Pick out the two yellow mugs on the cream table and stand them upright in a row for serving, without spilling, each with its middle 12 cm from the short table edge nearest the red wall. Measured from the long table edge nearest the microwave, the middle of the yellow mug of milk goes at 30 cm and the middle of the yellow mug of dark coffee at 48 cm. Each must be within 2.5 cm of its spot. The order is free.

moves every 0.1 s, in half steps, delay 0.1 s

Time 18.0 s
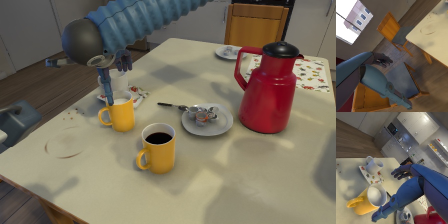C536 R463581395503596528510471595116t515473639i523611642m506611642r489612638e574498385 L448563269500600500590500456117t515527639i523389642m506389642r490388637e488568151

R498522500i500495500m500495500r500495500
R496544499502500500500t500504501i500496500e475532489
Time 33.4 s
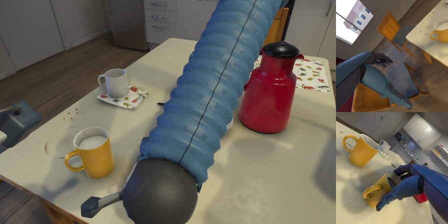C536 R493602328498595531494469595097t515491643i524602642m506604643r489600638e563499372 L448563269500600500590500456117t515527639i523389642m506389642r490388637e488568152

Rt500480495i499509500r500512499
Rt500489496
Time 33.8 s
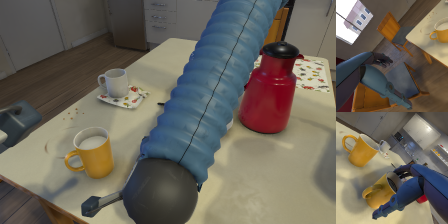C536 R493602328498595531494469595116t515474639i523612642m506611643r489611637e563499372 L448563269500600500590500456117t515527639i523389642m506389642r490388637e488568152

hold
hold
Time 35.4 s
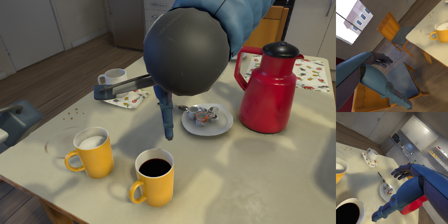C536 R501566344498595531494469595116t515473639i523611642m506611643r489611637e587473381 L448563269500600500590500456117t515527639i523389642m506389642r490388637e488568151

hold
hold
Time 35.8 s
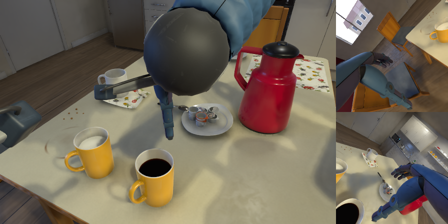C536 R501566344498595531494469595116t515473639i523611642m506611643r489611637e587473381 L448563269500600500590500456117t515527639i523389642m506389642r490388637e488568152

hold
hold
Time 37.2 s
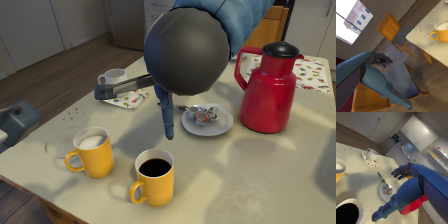C536 R501566344498595531494469595116t515473639i523611642m506611643r489611637e587473381 L448563269500600500590500456117t515527639i523389642m506389642r490388637e488568152

hold
hold
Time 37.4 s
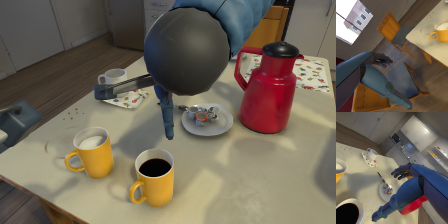C536 R501566344498595531494469595116t515473639i523611642m506611643r489611637e587473381 L448563269500600500590500456117t515527639i523389642m506389642r490388637e488568152

hold
hold
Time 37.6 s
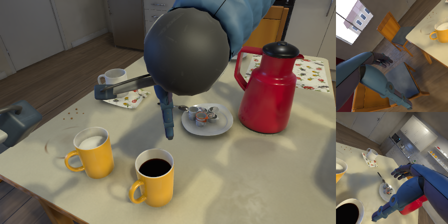C536 R501566344498595531494469595116t515473639i523611642m506611643r489611637e587473381 L448563269500600500590500456117t515527639i523389642m506389642r490388637e488568152

hold
hold
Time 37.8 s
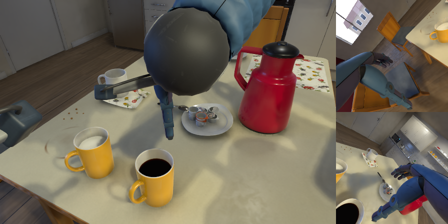C536 R501566344498595531494469595116t515473639i523611642m506611643r489611637e587473381 L448563269500600500590500456117t515527639i523389642m506389642r490388637e488568152

hold
hold
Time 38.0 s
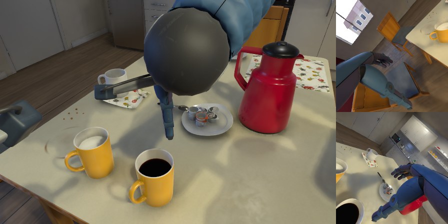C536 R501566344498595531494469595116t515473639i523611642m506611643r489611637e587473381 L448563269500600500590500456117t515527639i523389642m506389642r490388637e488568152

hold
hold
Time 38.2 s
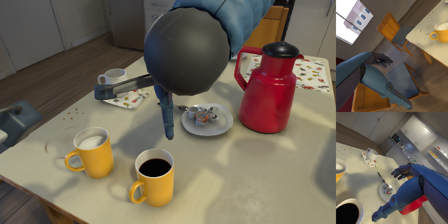C536 R501566344498595531494469595116t515473639i523611642m506611643r489611637e587473381 L448563269500600500590500456117t515527639i523389642m506389642r490388637e488568152

hold
hold
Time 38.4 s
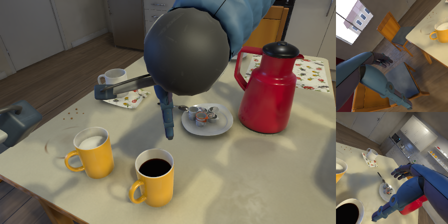C536 R501566344498595531494469595116t515473639i523611642m506611643r489611637e587473381 L448563269500600500590500456117t515527639i523389642m506389642r490388637e488568152

hold
hold
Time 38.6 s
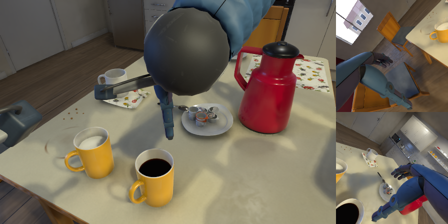C536 R501566344498595531494469595116t515473639i523611642m506611643r489611637e587473381 L448563269500600500590500456117t515527639i523389642m506389642r490388637e488568152

done
